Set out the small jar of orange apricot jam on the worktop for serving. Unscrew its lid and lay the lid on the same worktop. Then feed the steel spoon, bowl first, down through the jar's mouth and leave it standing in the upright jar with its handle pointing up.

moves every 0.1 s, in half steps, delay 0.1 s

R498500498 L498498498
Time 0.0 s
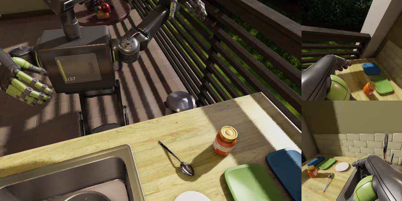C547 R425592355572567517538481410096t515488623i521606624m504606625r487607622l472604602e321613361 L530575418515561422402496479096t515512623i521394624m504394625r487393622l472396602e522595501

hold
Ri501500500r500489501l500498501
Ri502500500m501500500r500458494l502476507
Rm502500500r502436467l506446496
Rm502500500r503448447l507438468
Ri501500500r502476454l504461454
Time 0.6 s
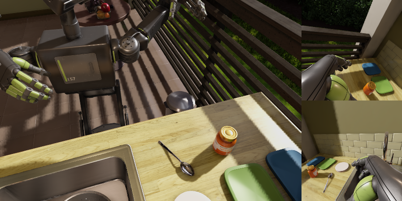C547 R425592355572567517538481410096t515488623i523605624m505606625r488565615l474579609e321613361 L530575418515561422402496479096t515512623i521394624m504394625r487393622l472396602e522595501

Rr501496475l502487462
Rr500500493l500501483
hold
Rr500500498 L504506494500502500500
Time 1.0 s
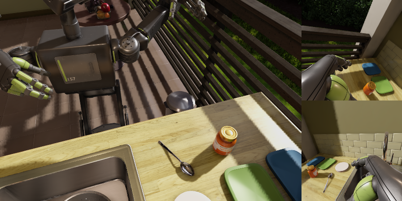C547 R425592355572567517538481409096t515488623i524605624m506606625r490540568l478539562e321613361 L530575418515561422402496479096t515512623i521394624m504394625r487393622l472396602e522595501

Rl501500499 L513514489498504500500
L528530478496510500500e522542500
L543550467494516500500e528564498
L553564460494518502500e541584487
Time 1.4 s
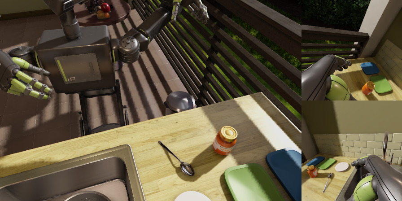C547 R425592355572567516538481409096t515488623i524605624m506606625r490540566l479539560e321613361 L533578416512560421402496482096t515512623i521394624m504394625r487393622l472396602e525600500

L558570455492520501500e542596479
L558574451492522499500e523594490
Re500500500 L554576450492522499500e499580508
R498498500 L552578452492520499500
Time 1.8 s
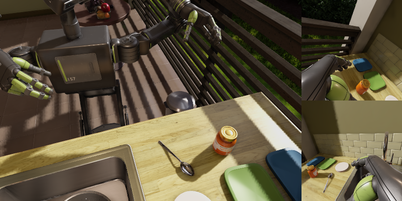C547 R426592355572567517538481409096t515488623i524605624m506606625r490540566l479539560e321613361 L544593406498555417400495499096t515512623i521394624m504394625r487393622l472396602e532620498

L550578454492520499500
L548580456492520499500
L548584454492520501500
L548584454492520501500
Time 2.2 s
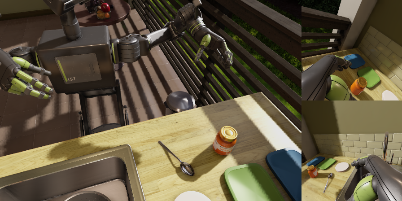C547 R425592355572567516538481409096t515488623i524605624m506606625r490540566l479539560e321613361 L555610396484550415401495515096t515512623i521394624m504394625r487393622l472396602e529632501

L548582454492518499500
L548582454492520499500e509522485
L548582454492520499500e518522473
L550582454492520499500e523520470
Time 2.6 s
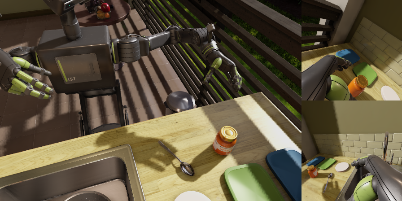C547 R426592355572567517538481409096t515488623i524605624m506606625r490540566l479539560e321613361 L564627386470545416405496531096t515512623i521394624m504394625r487393622l472396602e530637499

L552580454492520499500e530522458
L552574456494520502500e530530450
L550572456494518502500
L539558465494514500500
